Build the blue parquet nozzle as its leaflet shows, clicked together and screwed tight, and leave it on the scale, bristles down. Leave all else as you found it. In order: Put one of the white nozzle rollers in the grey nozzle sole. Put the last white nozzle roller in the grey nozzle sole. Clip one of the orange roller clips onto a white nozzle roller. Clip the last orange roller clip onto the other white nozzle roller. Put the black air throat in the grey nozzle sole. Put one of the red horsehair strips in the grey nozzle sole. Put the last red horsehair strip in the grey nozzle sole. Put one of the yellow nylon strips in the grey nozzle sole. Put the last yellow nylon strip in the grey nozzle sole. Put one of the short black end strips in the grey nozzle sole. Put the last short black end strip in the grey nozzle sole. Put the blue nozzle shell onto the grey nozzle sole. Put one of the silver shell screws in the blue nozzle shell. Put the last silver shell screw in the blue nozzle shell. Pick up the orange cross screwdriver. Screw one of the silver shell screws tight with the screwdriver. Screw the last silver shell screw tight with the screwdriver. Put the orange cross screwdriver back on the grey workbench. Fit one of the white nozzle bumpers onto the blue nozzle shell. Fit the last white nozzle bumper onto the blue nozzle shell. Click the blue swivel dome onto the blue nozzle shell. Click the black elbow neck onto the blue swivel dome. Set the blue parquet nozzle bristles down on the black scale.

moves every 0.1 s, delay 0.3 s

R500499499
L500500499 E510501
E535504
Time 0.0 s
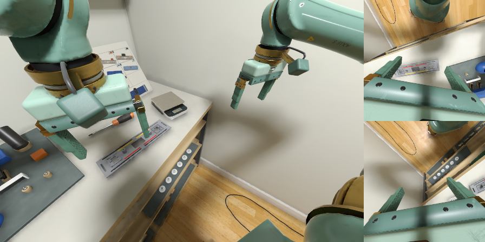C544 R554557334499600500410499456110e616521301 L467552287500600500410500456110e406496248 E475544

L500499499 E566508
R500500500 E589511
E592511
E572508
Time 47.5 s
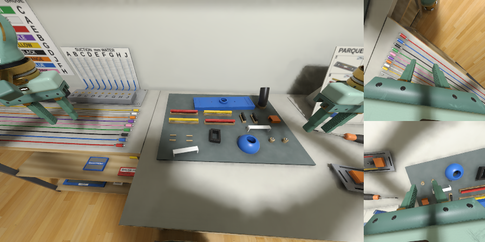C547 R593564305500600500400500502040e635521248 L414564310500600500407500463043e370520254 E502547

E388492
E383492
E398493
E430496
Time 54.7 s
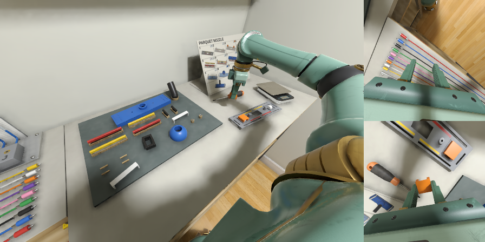C544 R568582381500600500465500406033e606537320 L383565237500600500451500413043e385521165 E463544

R558502497500526499500
R556503497500524499500
R550505497501520499500
R542509497501515499500
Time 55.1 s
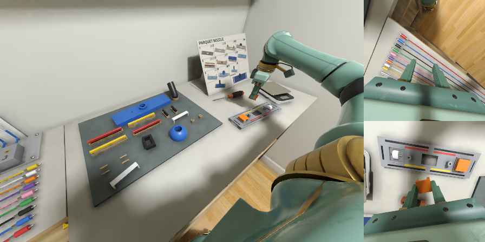C544 R593582380499600500430499429033e613538312 L383565237500600500451500413043e384521165 E463544

R529513498500511499500
R518514499500507499500e502505497
R508512500500504499500
R503508500
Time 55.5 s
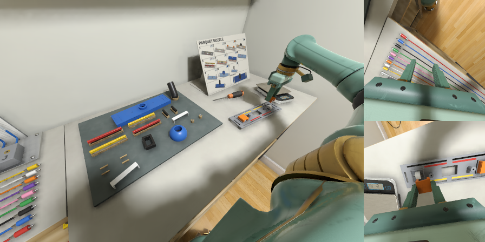C544 R610586380500600500415499448033e616539308 L383565237500600500451500413043e384521165 E463544

hold
hold
hold
hold
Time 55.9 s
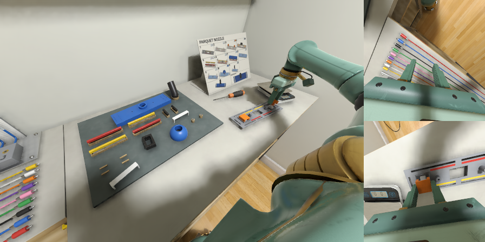C544 R613589380500600500413500451033e617539307 L383564237500600500451500413043e385520165 E463544

hold
R500501500501500501500
R501503500501500502500
R501505499
R501505499
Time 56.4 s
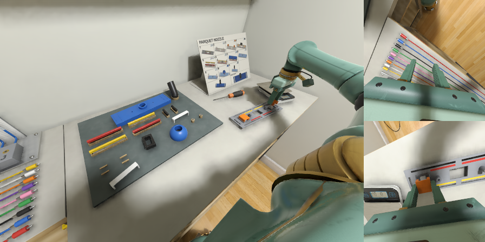C544 R613589380500600500413500451033e617539307 L383564237500600500451500413043e385520165 E463544

R500506500
R500506500
R500507500
R500506499
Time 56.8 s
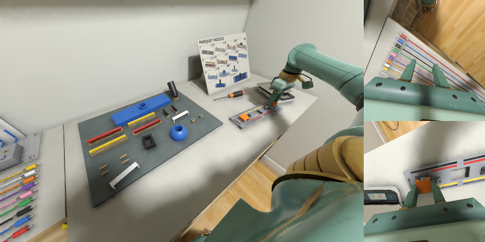C544 R613592380499600500413499451033e617539307 L383564237500600500451500413043e385520165 E463544

R500506499
R500507499
R501507500
R501509500500500500500
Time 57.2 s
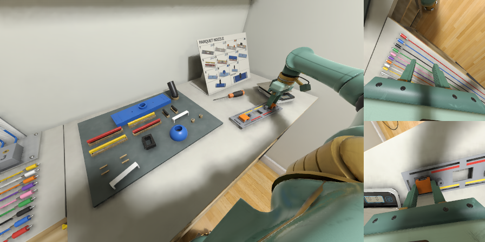C544 R613594380499600501413499451033e617540307 L383564237500600500451500413043e385520165 E463544

R501509500
hold
R501504500
R501499500
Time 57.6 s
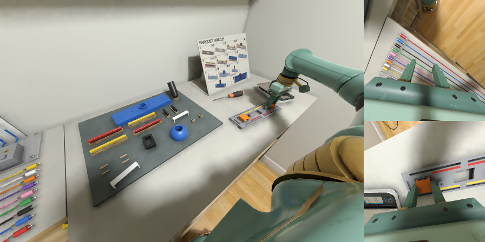C544 R613595380499600501413499451033e617540308 L383564237500600500451500413043e385521166 E463544

R501497500
R500496500
hold
hold
hold
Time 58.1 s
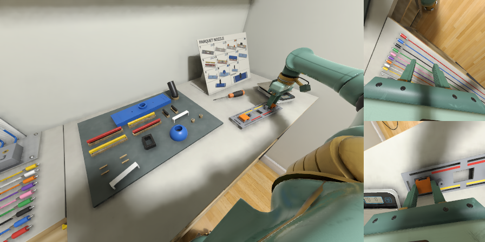C544 R613594380499600501413499451033e617539307 L383564237500600500451500413043e385520165 E463544

hold
R500499499
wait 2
R500501500
R500503500
hold
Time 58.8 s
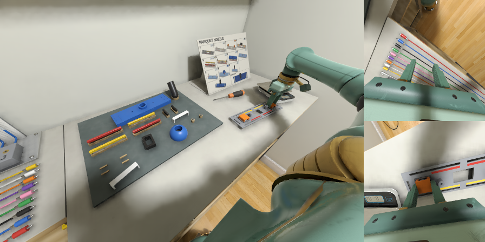C544 R613594380499600501413500451033e617539307 L383564237500600500451500413043e385520165 E463544

R501501499
R501501499
hold
hold
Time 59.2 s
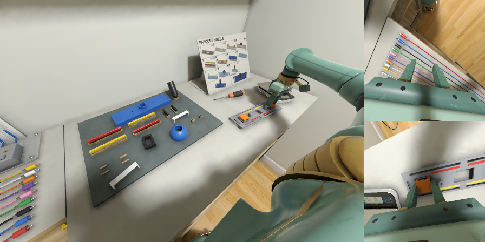C544 R613595380498600500413499451033e617539307 L383564237500600500451500413043e385520165 E463544

R500501500500500500510
hold
hold
hold
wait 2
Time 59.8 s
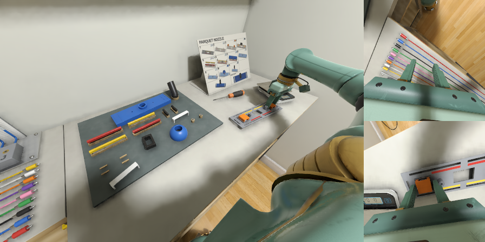C544 R613595380498600500413499451043e617539307 L383564237500600500451500413043e385520165 E463544

R501488500
R498476499501499499503
R485467494501496500500
R470466488500492500500
R457473483499488500500
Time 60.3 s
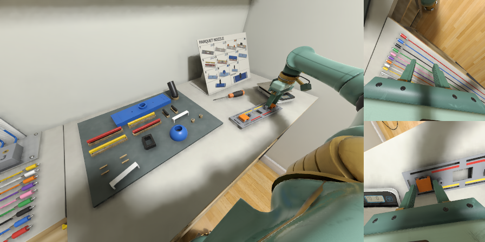C544 R613590380499600501413499451046e617539306 L383564237500600500451500413043e385520165 E463544

R449483479499486500500
R445491477499485500500
R444494477499484500500e499502503
R443497477499483500500
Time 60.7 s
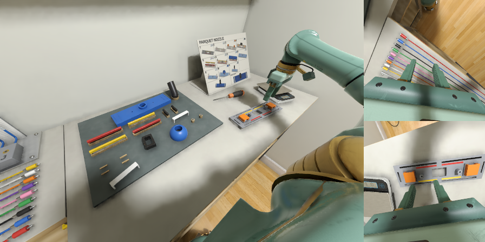C544 R597579373499600501422500438046e619538304 L383564237500600500451500413043e385520165 E463544

R443498477500482501500
R443500476499481501500
R443500476499481501500
R443500477499481501500
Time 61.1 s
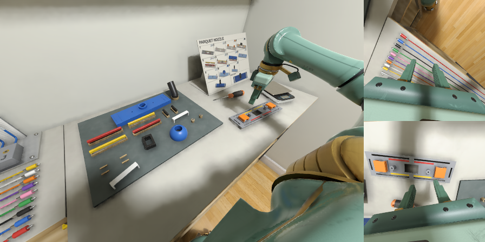C544 R576577364500600501436501423046e618538305 L383564237500600500451500413043e385520165 E463544

R443500477499480501500
R442500476499479500500
R442500477499480500500
R443500477499480501500e466496530
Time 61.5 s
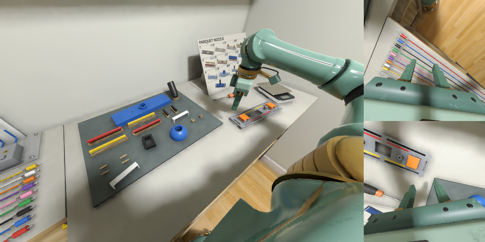C544 R550577353499600501463501407046e611537315 L383564237500600500451500413043e385520165 E463544

R444500476500480501500
R444499476500480500500
R443500477499480500500
R443500477499481501500
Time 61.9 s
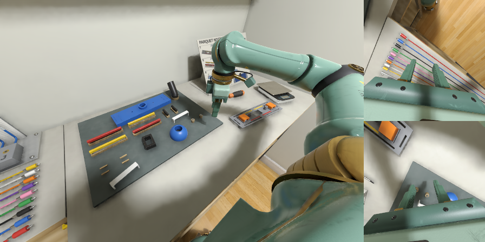C544 R526577343500600501492501400046e596536328 L383564237500600500451500413043e385520165 E463544

R443500477500482501500
R444500477500483501500
R444501477500484501500
R444504477500485500500
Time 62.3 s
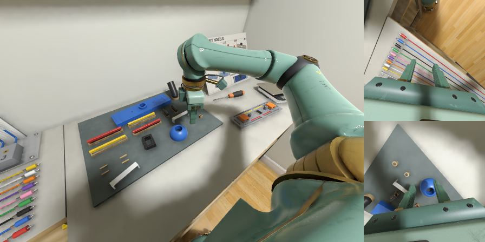C544 R502577333500600501519501402046e574535338 L383564237500600500451500413043e385520165 E463544

R446506477500486500500
R453510480500488501500
R462514484500491501500
R476518490500493501500
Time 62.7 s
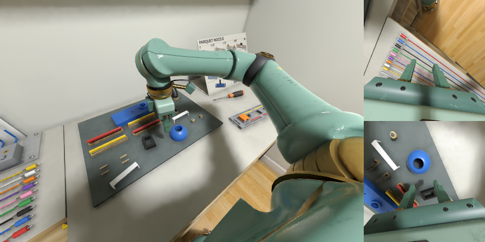C544 R482578324501600501538500408046e555535340 L383564237500600500451500413043e385520165 E463544

R487519495500496501500
R495515498500498501500
R499509499
hold
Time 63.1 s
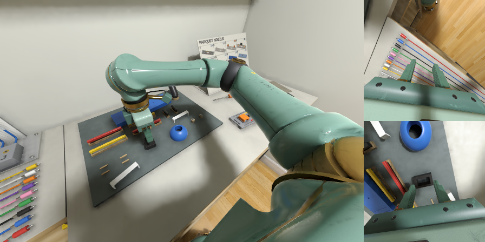C544 R468586318500600501550500413046e537540339 L383564237500600500451500413043e385520165 E463544

hold
hold
hold
hold
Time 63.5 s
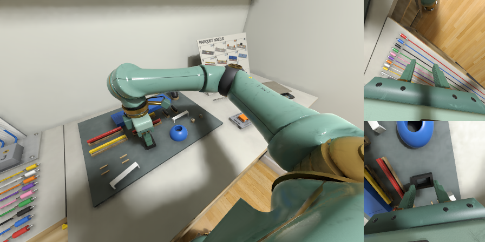C544 R468588318500600501550501414046e537542339 L383564237500600500451500413043e385520165 E463544

R500500500500500500530
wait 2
R501499499
R501503500
R501510502499501500500
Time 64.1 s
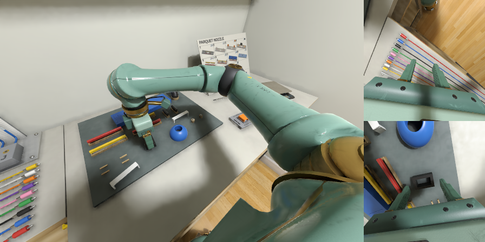C544 R468588318500600501550501414076e537542339 L383564237500600500451500413043e385520165 E463544

R501515503499502500500e502515500
R501515501
R500511500
R500505499
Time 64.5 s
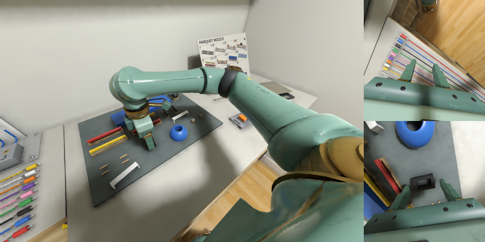C544 R468592319500600500549500413076e537545339 L383564237500600500451500413043e385520165 E463544

hold
hold
hold
R501499500500500500469
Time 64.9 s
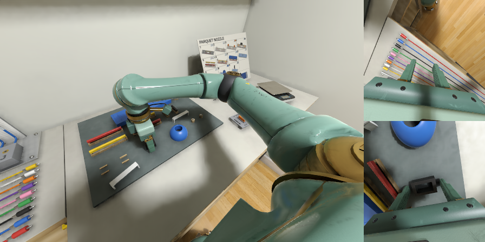C544 R468595319500600500549500413076e537547339 L383564237500600500451500413043e385520165 E463544

hold
hold
hold
hold
hold
